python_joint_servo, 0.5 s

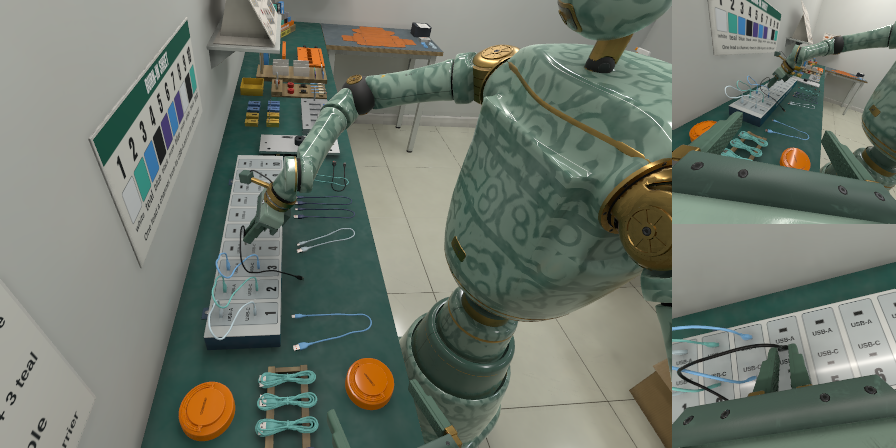R joints 73 31 -93 87 60 -74 95, 592 -159 98, 54 -3 -84, -5 -100 0, 14. L joints 3 52 4 94 157 -92 123, 409 312 227, 22 -95 -21, -97 -23 -1, 110. Torso joints 382. Base. Camera 532 495 717, -17 -73 -66, -99 15 9
right.servo_j([1.279, 0.534, -1.623, 1.515, 1.046, -1.293, 1.652])
right.gripper.move(0.014)
left.servo_j([0.047, 0.910, 0.074, 1.638, 2.738, -1.612, 2.151])
left.gripper.move(0.110)
torso.move(0.382)
base.move(0.000, 0.000, 0.000)

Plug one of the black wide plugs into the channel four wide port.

right.servo_j([1.274, 0.454, -1.609, 1.298, 1.061, -1.175, 1.499])
right.gripper.move(0.000)
left.servo_j([0.048, 0.908, 0.071, 1.634, 2.737, -1.614, 2.149])
torso.move(0.383)
